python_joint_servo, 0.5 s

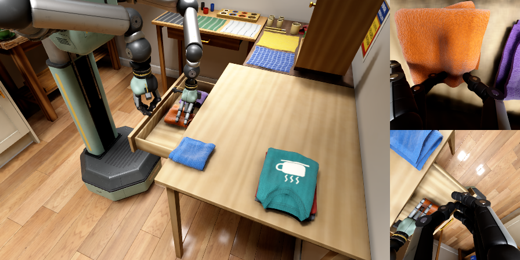R joints 123 42 -125 116 -69 17 -66, 482 -234 942, -1 0 -100, -71 -71 0, 0, tips 0 -8 144, 23 3 146, 0 6 148, -23 2 146. L joints 80 19 -108 84 -61 -4 64, 525 47 713, 0 -13 -99, 1 99 -13, 30, tips 0 25 145, 23 -101 131, 0 -23 146, -23 -103 129. Torso joints 685. Base. Camera 905 -811 1508, -27 66 -70, 92 38 1
right.servo_j([2.154, 0.737, -2.184, 2.019, -1.210, 0.299, -1.153])
right.gripper.move(0.000)
right.move_thumb(0.000, -0.008, 0.144)
right.move_index(0.023, 0.003, 0.146)
right.move_middle(0.000, 0.006, 0.148)
right.move_ring(-0.023, 0.002, 0.146)
left.servo_j([1.395, 0.325, -1.885, 1.457, -1.065, -0.068, 1.109])
left.gripper.move(0.030)
left.move_thumb(0.000, 0.025, 0.145)
left.move_index(0.023, -0.101, 0.131)
left.move_middle(0.000, -0.023, 0.146)
left.move_ring(-0.023, -0.103, 0.129)
torso.move(0.685)
base.move(0.000, 0.000, 0.000)

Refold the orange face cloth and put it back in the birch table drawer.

right.servo_j([2.154, 0.737, -2.184, 2.017, -1.210, 0.300, -1.154])
right.move_thumb(0.000, -0.006, 0.144)
right.move_index(0.023, 0.002, 0.146)
right.move_middle(0.000, 0.002, 0.146)
right.move_ring(-0.023, 0.003, 0.146)
left.servo_j([1.387, 0.307, -1.883, 1.444, -1.063, -0.071, 1.114])
left.gripper.move(0.004)
left.move_thumb(0.000, 0.017, 0.145)
left.move_index(0.023, -0.103, 0.129)
left.move_middle(0.000, -0.014, 0.146)
left.move_ring(-0.023, -0.102, 0.129)
